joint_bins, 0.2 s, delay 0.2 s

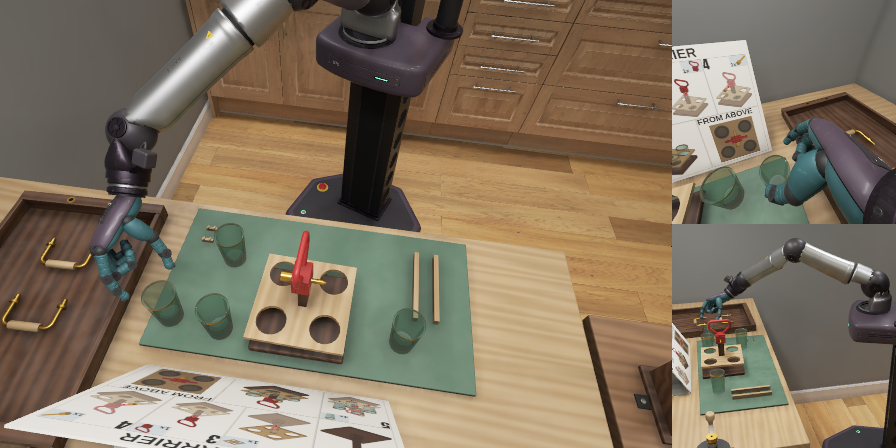R joints -1 68 -30 61 -82 -44 134, 792 -40 132, 16 59 -79, 97 -26 1, 45, tips 15 5 124, 15 87 125, 6 44 74, -10 40 66, -22 39 60. Torso joints 725. Camera 955 375 734, -55 -26 -79, -48 88 5

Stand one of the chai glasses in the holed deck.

129 134 131 125 133 131 122 119 128 128 128 128 128 128 128 128 128 128 128 128 128 128 128 128
